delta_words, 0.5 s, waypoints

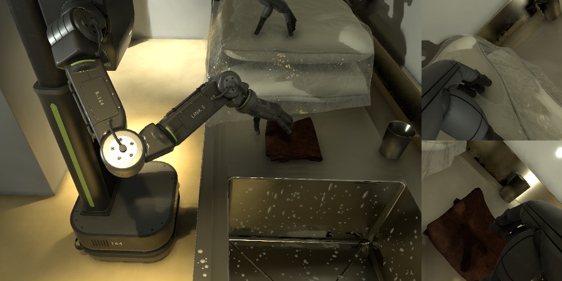R 175 576 693, 26 97 -1, 97 -26 -3, 70, tips 13 -2 104, 18 81 105, 3 81 105, -10 81 102, -24 82 89. L 186 388 911, 0 100 0, -100 0 3, 81, tips 13 10 103, 18 -89 104, 3 -90 105, -11 -90 102, -24 -88 86. Camera 1421, 0 67 75, 100 0 0

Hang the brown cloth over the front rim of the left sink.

R right 1 down 27 away 1 open 1t500500500i500500500m500500500r500500500l500500500 L right 0 tipaway 0
